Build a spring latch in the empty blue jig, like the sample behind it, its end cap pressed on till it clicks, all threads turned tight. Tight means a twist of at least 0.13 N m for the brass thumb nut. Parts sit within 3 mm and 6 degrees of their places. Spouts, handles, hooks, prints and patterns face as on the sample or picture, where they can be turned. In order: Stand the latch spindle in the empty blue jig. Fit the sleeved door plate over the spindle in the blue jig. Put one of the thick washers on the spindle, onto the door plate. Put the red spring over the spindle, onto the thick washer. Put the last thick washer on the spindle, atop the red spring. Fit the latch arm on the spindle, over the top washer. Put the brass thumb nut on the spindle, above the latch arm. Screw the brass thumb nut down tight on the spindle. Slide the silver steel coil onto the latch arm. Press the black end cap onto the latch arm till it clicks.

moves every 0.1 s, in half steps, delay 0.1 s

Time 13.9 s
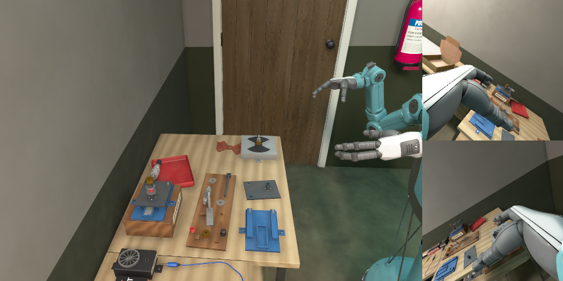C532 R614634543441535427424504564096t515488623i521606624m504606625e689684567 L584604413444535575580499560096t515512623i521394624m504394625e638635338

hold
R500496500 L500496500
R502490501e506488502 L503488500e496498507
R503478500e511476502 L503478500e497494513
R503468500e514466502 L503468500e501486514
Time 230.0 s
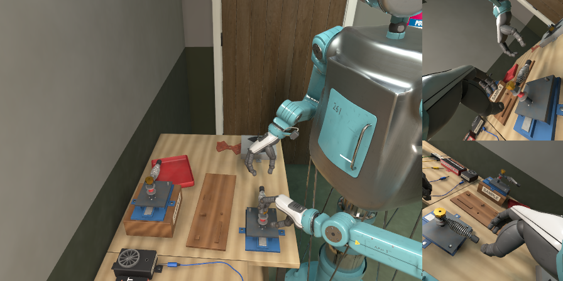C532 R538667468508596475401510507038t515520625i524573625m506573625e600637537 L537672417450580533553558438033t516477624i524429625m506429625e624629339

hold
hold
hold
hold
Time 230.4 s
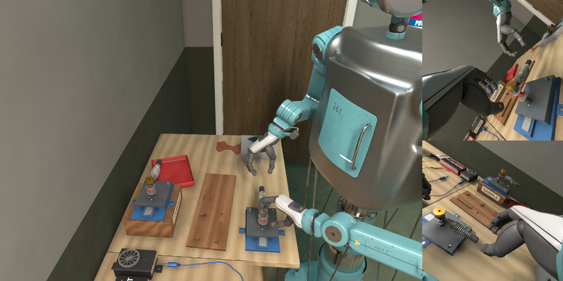C532 R538667468508596475401510507038t515520625i524573625m506573625e600637537 L537672417450580533553558438033t516477624i524429625m506429625e624629339

hold
hold
hold
hold
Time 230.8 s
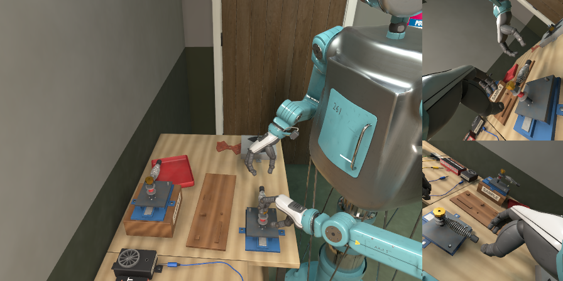C532 R538667468508596475401510507038t515520625i524573625m506573625e600637537 L537672417450580533553558438033t516477624i524429625m506429625e624629339

done
